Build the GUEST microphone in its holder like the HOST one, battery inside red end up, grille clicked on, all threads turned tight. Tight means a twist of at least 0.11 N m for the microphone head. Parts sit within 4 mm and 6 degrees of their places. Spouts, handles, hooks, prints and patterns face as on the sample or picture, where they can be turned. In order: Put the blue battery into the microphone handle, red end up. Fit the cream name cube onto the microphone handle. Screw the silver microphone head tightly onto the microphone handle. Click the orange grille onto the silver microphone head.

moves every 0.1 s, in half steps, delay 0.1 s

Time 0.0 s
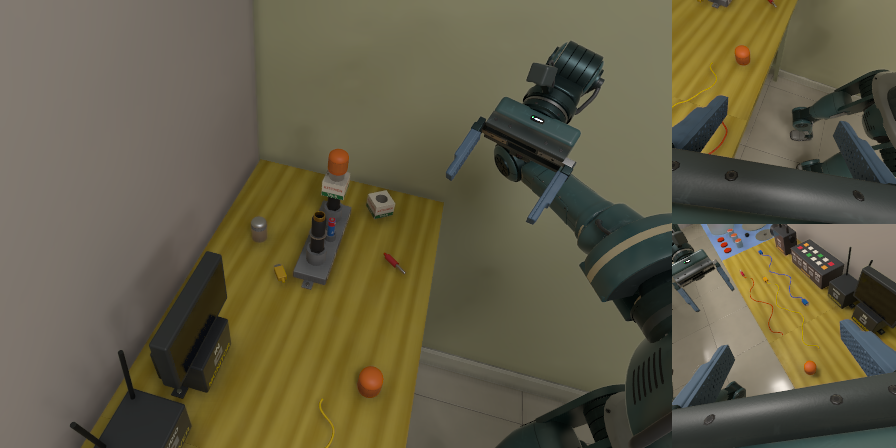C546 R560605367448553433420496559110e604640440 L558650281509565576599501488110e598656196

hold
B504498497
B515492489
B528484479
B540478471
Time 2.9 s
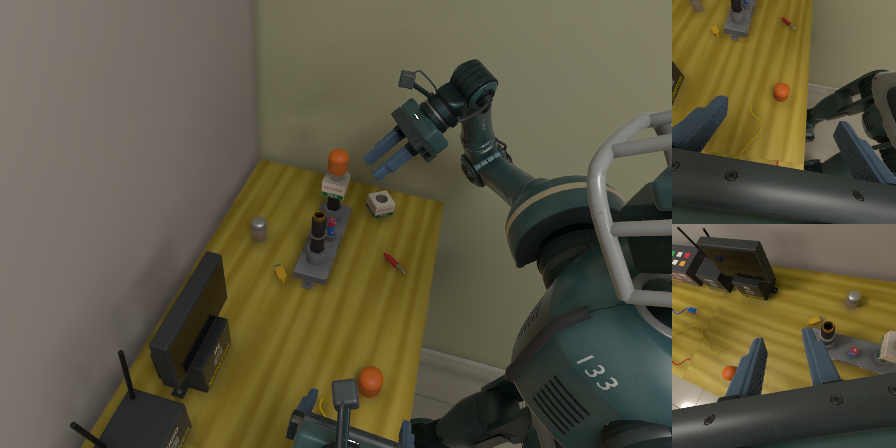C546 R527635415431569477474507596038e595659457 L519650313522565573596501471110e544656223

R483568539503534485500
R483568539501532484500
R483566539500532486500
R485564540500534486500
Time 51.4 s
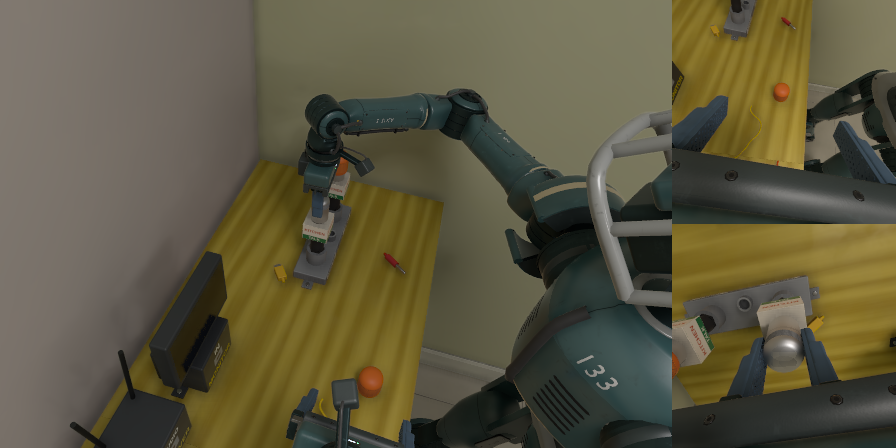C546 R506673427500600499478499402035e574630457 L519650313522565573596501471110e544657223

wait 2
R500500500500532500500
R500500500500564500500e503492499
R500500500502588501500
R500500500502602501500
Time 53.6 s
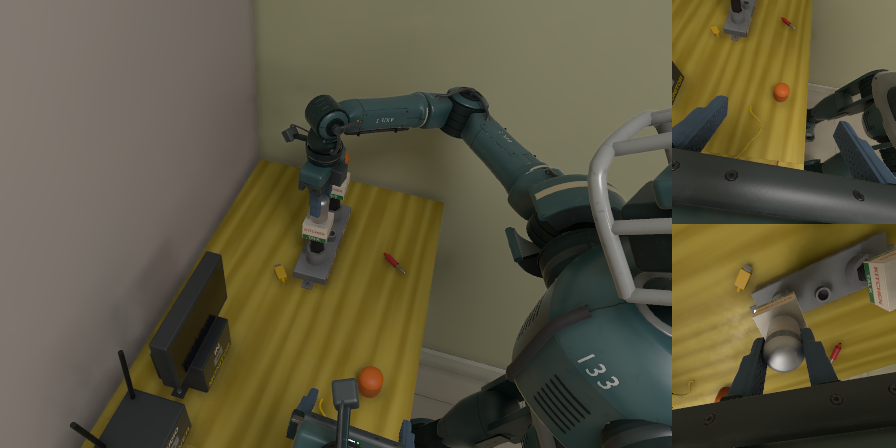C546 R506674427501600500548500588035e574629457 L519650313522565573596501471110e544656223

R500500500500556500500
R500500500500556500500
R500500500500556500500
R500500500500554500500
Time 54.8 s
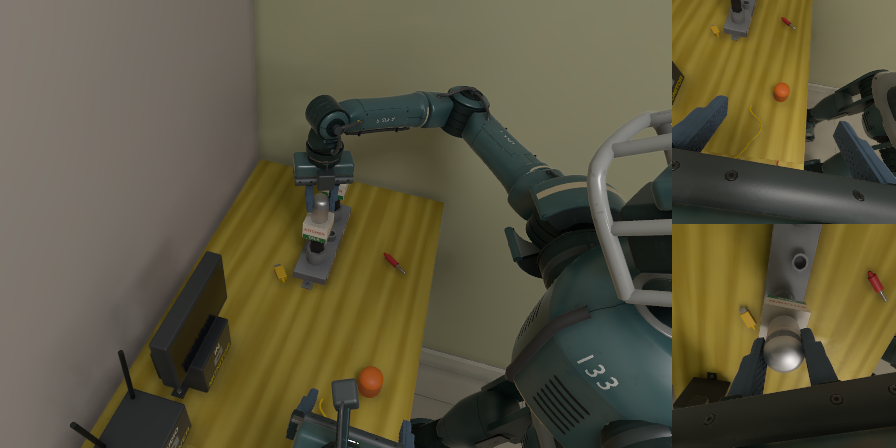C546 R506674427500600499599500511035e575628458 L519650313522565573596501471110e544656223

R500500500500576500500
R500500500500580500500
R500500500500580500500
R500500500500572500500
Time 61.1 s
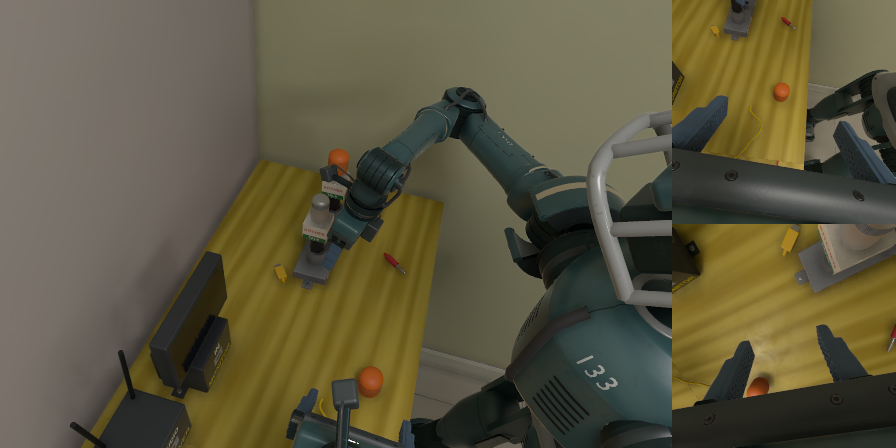C546 R516675396476597501543510590066e573629457 L519650313522565573596501471110e544657223

R515524450505466511500
R513522449505464511500
R513522449504464512500
R515522450504464512500
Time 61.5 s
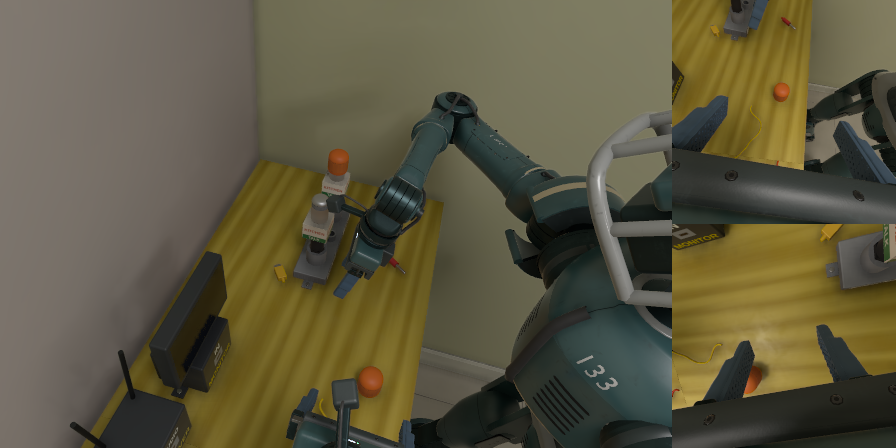C546 R519680385468595497517509598066e569630455 L519650313522565573596501471110e544657223

R516522448505464511500
R514522447505464511500
R514522447505464511500e471508485
R515522450505466511500e471508483
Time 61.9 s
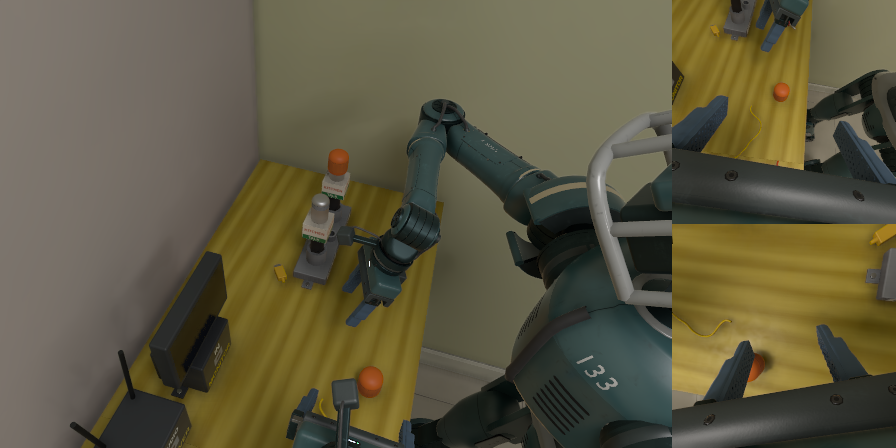C546 R522685374461592491489506599066e564633452 L519650313522565573596501471110e544657223

R514520454503468509500e473508479
R511516462503474507500e479512485
R505512475502482504500e482510483
R502506487
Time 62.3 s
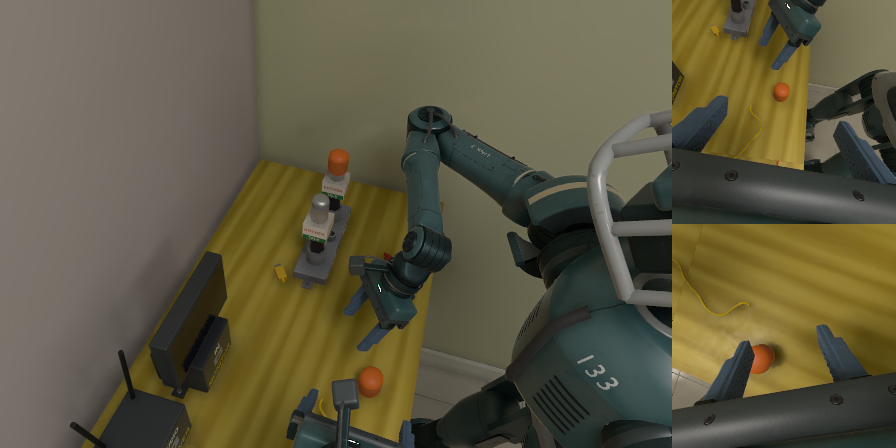C546 R525689365458590485468501595066e558635448 L519650313522565573596501471110e544657223

hold
R500500500500500500500
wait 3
R494496505502502501500
R471478529503508502500
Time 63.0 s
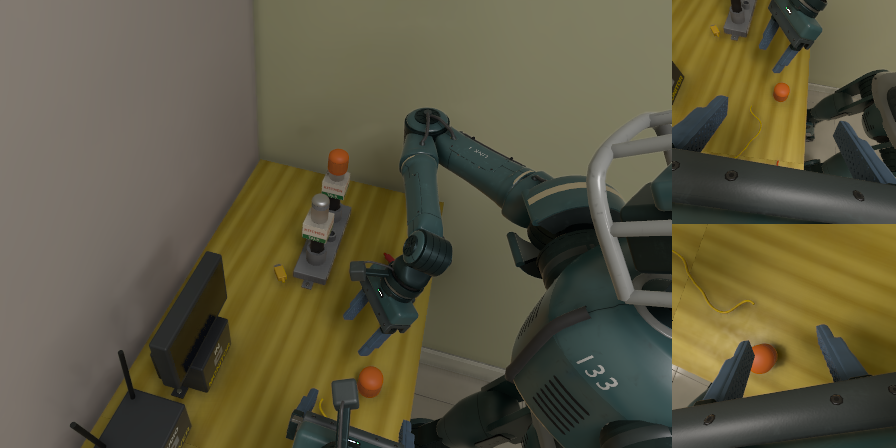C546 R525689364458590484466501594066e556636447 L519650313522565573596501471110e544657223

R437444564505516506500
R416406595505524506500
R419380612501526506500
R442378603494522505500
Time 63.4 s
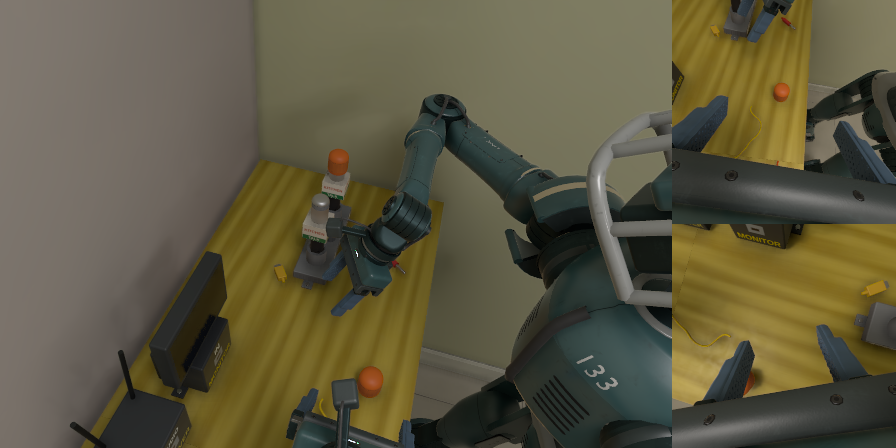C546 R513678376454588492477497597066e563630452 L519650313522565573596501471110e544657223

R467402577492516504500
R485444540
R495482511499502502500
hold
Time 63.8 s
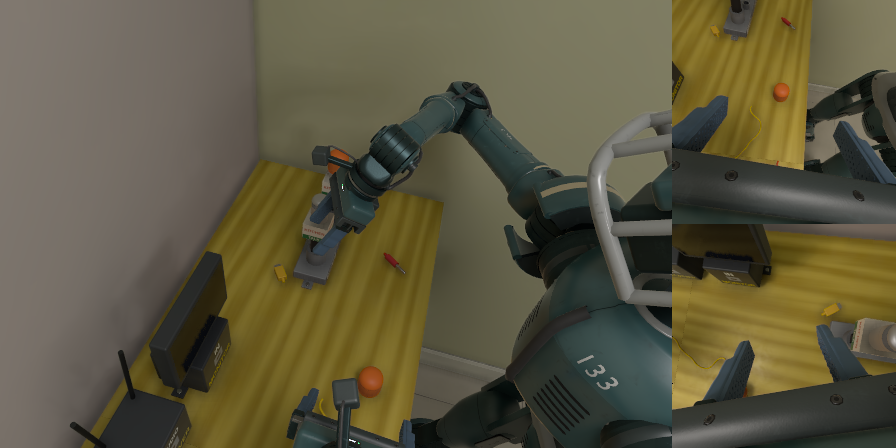C546 R504657393451587494488500599066e573625457 L519650313522565573596501471110e544657223

hold
hold
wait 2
R501502498
hold
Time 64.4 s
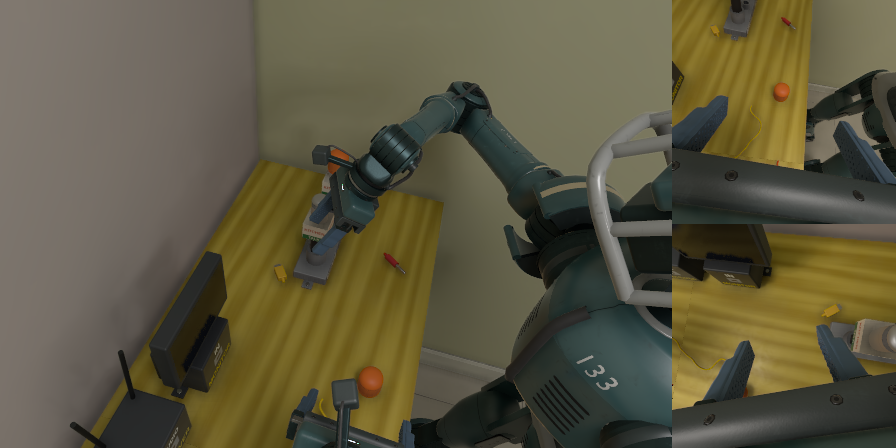C546 R504657393450586494489500599066e573626457 L519650313522565573596501471110e544657223

hold
hold
R504506493500496500500
R512514486501488498500
R520524475501480498500
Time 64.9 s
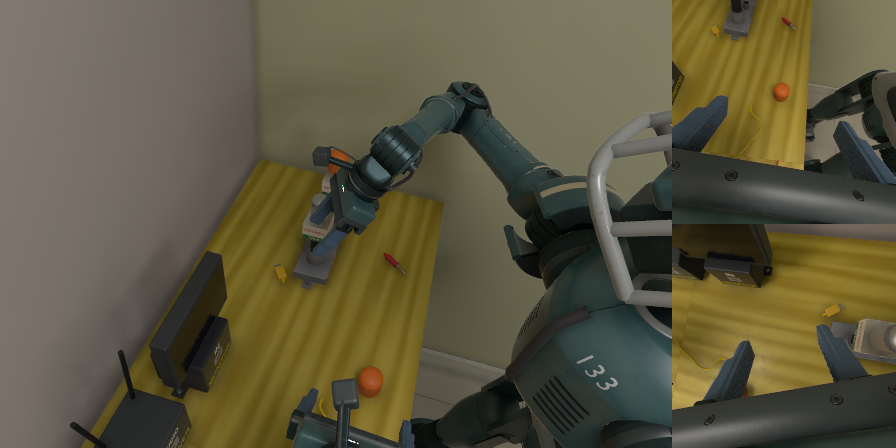C546 R505658392450586493487500599066e573626457 L519650313522565573596501471110e544657223

R526534465501472498500
R531538458501466498500
R535540456501464498500
R536542454501464498500
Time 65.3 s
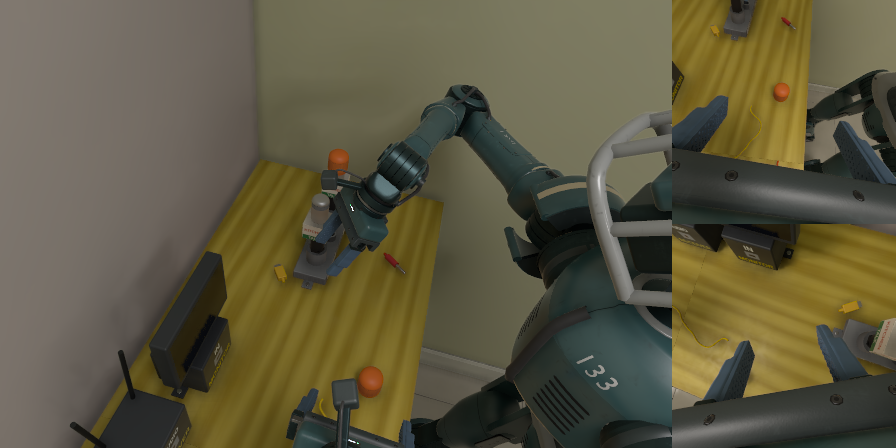C546 R510665385453587485468499595066e574628457 L519650313522565573596501471110e544657223

R535542456501464498500
R535542456501464498500
R535540456501464498500
R535542456499464497500
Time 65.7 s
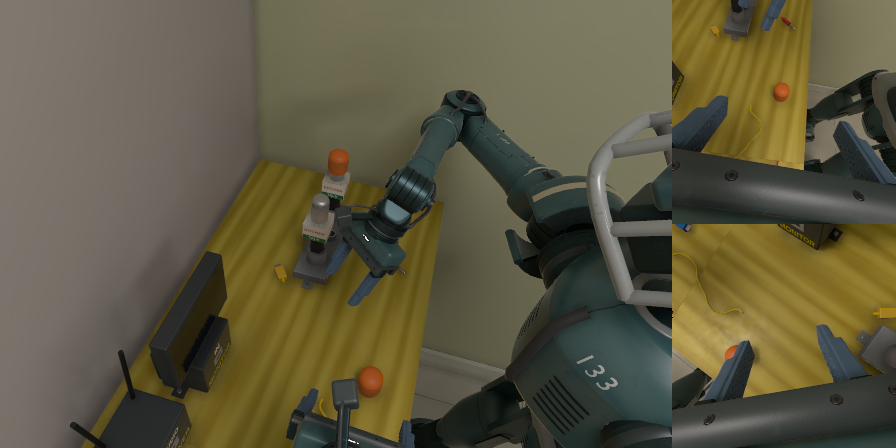C546 R518674375460588474444499583066e574631457 L519650313522565573596501471110e544657223

R536542457499464497500
R536542457501464498500
R536542457501464498500e478510490
R535544459501464498500
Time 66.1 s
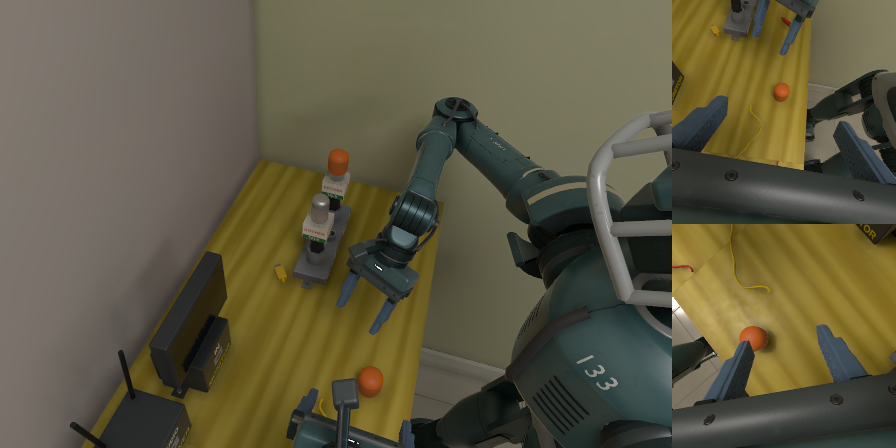C546 R526683366470588465424500564066e570634456 L519650313522565573596501471110e544657223

R533548459501466498500
R529558461501472498500
R521560469500478500500
R512550479500486500500
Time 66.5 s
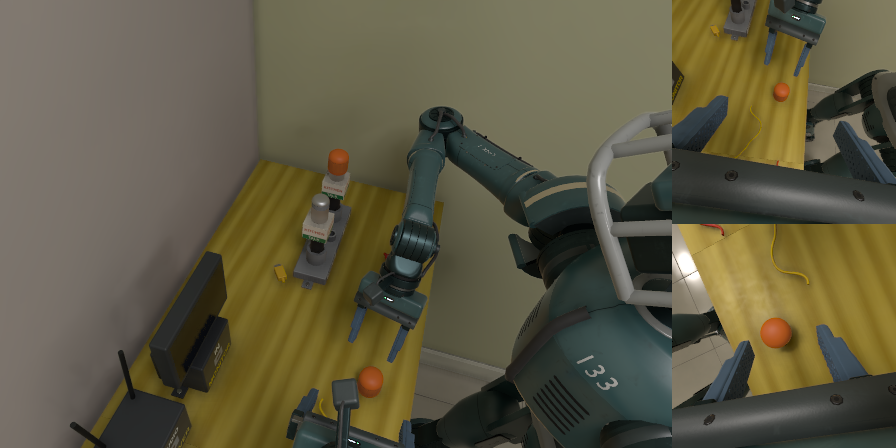C546 R533693357480589459410500544066e564639452 L519650313522565573596501471110e544657223

R505534489498494499500
R502518497
R500506500500500500500
hold
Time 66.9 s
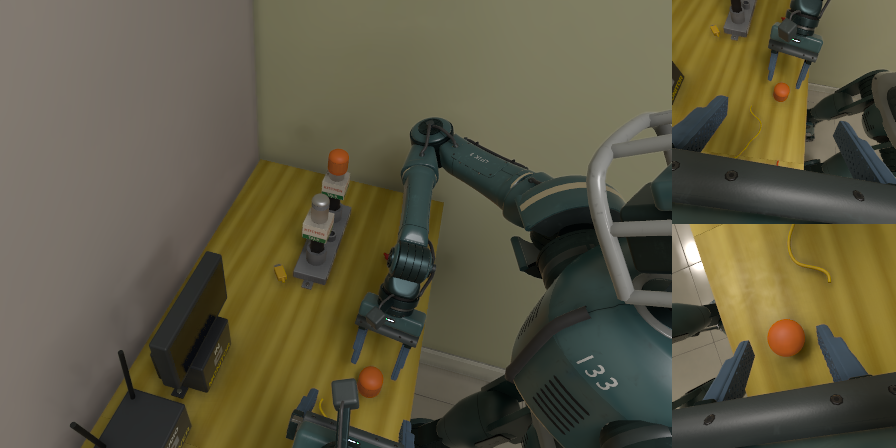C546 R535702354483589457407501537066e562643450 L519650313522565573596501471110e544657223

hold
hold
hold
R500498500
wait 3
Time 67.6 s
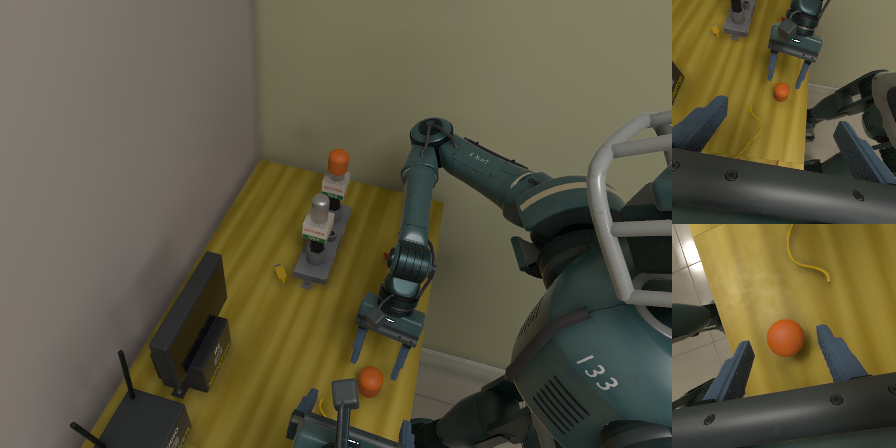C546 R535701354483589457407500538066e562643450 L519650313522565573596501471110e544657223

R498508499
R499520497
R499536494
R499546494
R499546494500498500500
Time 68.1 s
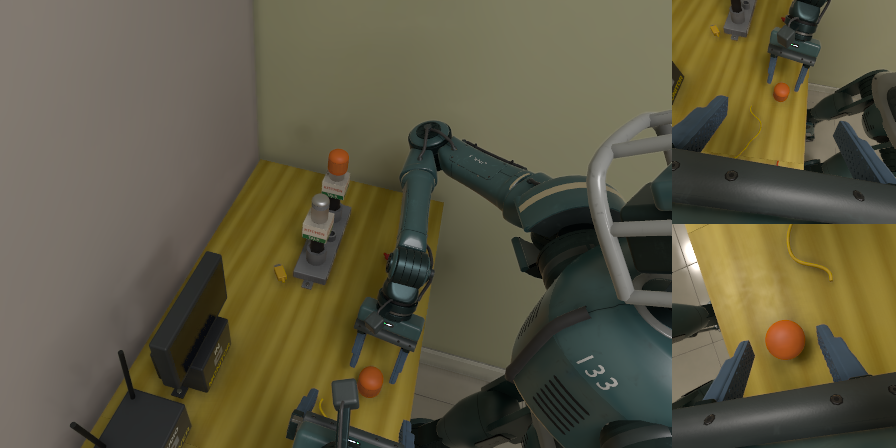C546 R535706353483589457407500538066e561645449 L519650313522565573596501471110e544657223

R498538496500498500474e495512494
R498526496
R498514496
hold
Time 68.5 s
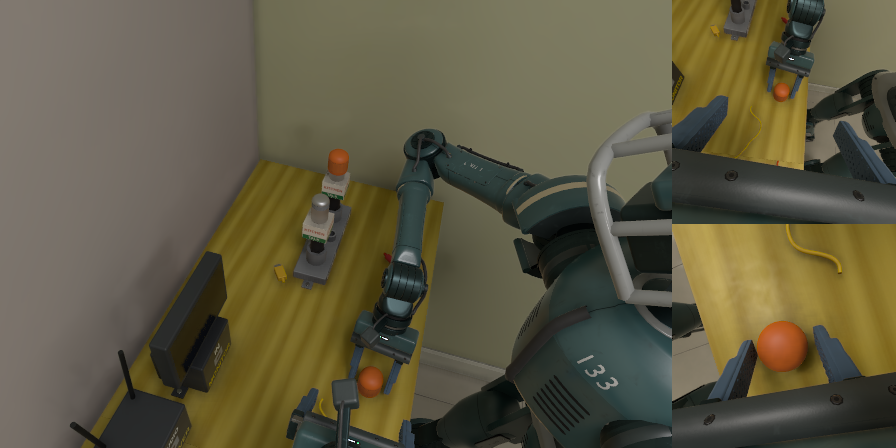C546 R534714352484589457407501537055e560649448 L519650313522565573596501471110e544656223

hold
hold
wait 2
R501490503
R499474504500502500500
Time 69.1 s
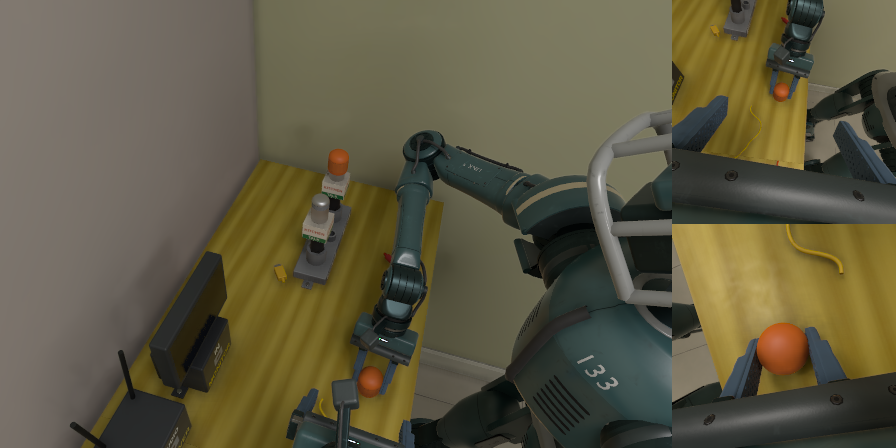C546 R534714352484589457407501537044e560649447 L519650313522565573596501471110e544657223

R495454514500508500500
R491442528500516500500
R487438547501524498500
R483436561501530498500
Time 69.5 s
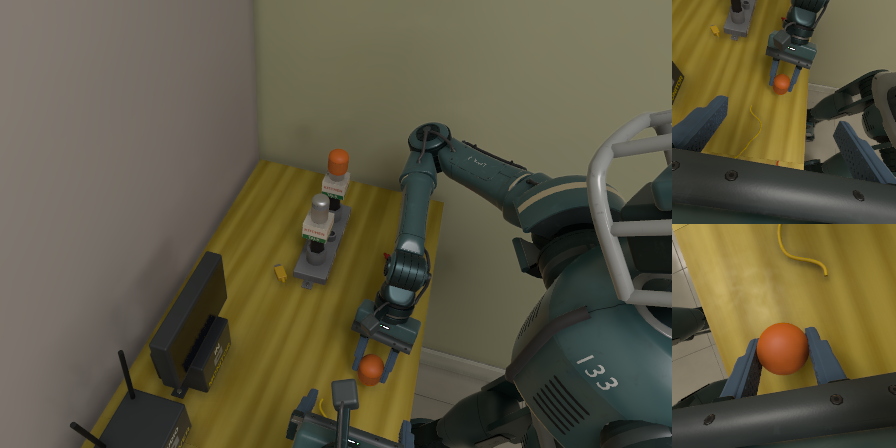C546 R534707354482589458409501541044e563645450 L519650313522565573596501471110e544657223

R481438567501534498500
R483440568501534498500
R482440570501534498500
R482442570503536499500
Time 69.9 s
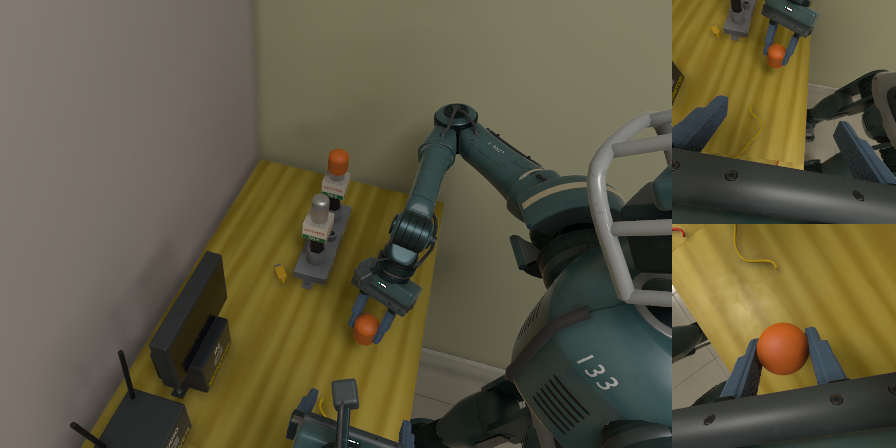C546 R530692370473590465422501563044e575637458 L519650313522565573596501471110e544657223

R482442570503536499500
R482442570501536498500
R480442571501536498500
R480442571503536499500
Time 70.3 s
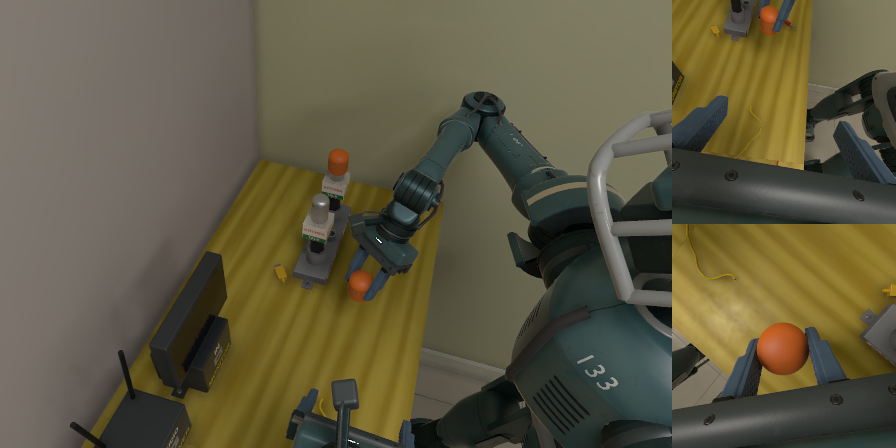C546 R525679385466590474442501582044e587632461 L519650313522565573596501471110e544657223

R479446570503536499500
R475450572501536498500
R472454573500536500500
R469458571502536501500
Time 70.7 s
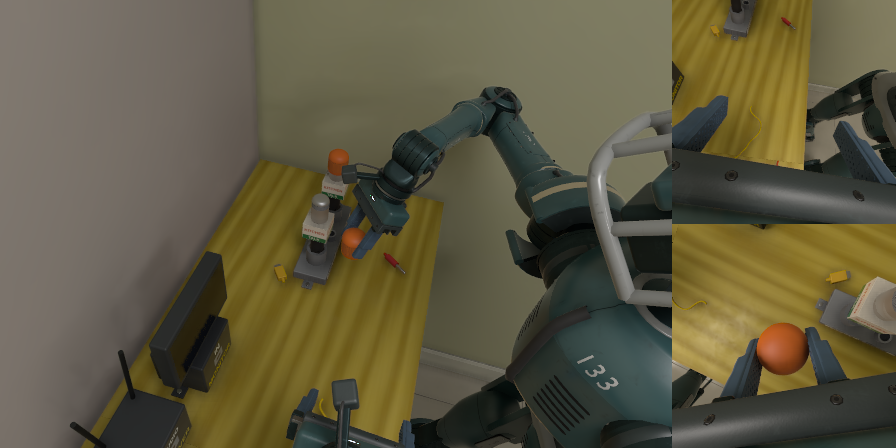C546 R521667400461591485466500594044e593630462 L519650313522565573596501471110e544657223

R465464573501536503500
R460470572501534503500
R457476570499534504500
R458484561499532504500
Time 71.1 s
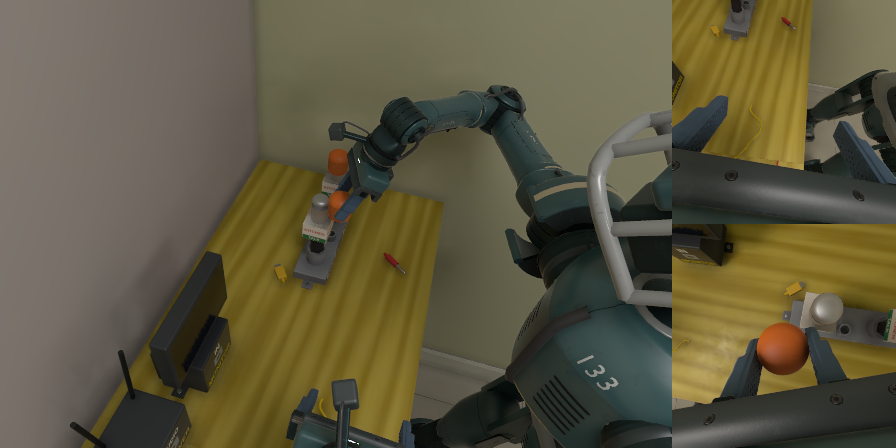C546 R513659416457590496492500600044e594629462 L519650313522565573596501471110e544657223

R466492550501524506500
R476496532501514503500
R487500515501508503500
hold
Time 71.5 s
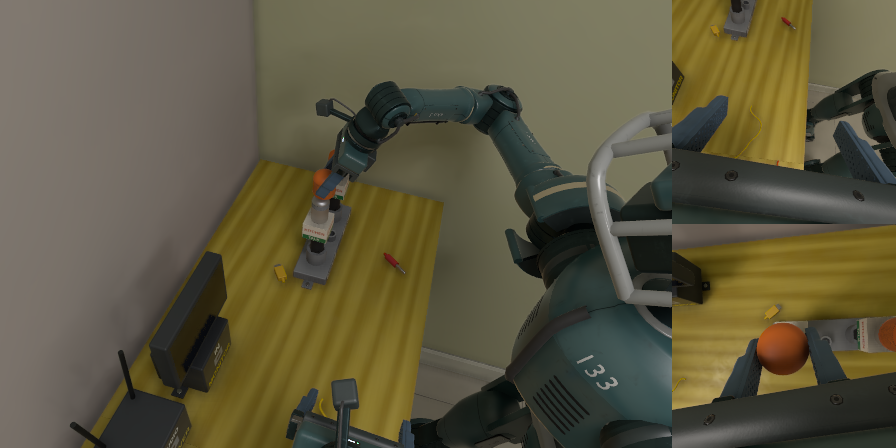C546 R505657427455589504510501599044e592629462 L519650313522565573596501471110e544656223

R500500500500500500500
hold
hold
R501508498
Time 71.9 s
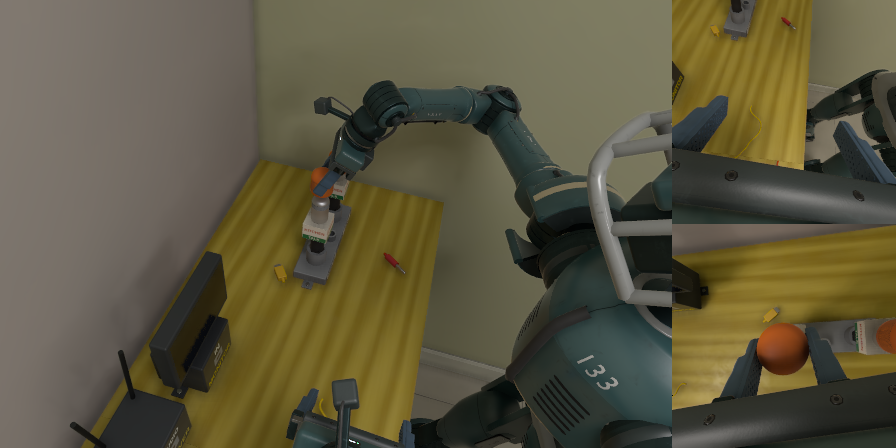C546 R505657428455589505512501599044e592629462 L519650313522565573596501471110e544656223

R501518498501500498500
R501530498
R499536497
R500538500
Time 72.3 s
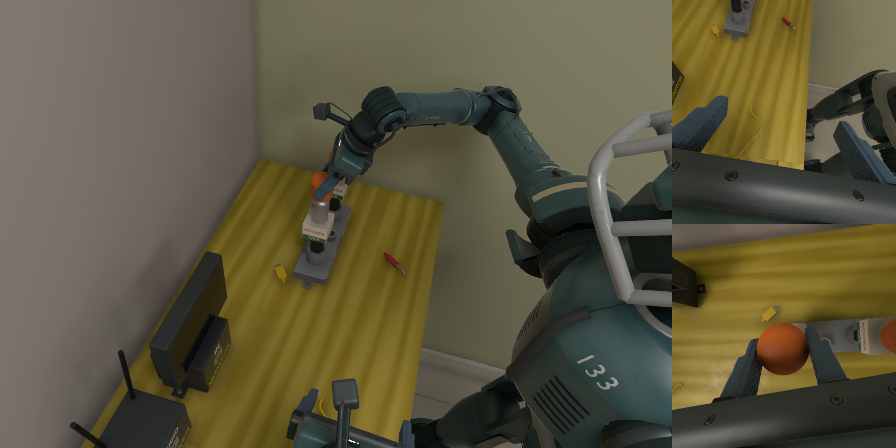C546 R505661427455589505512500599044e592629462 L519650313522565573596501471110e544656223

R500536500
R500534500
R500534500
R500530500499500497500
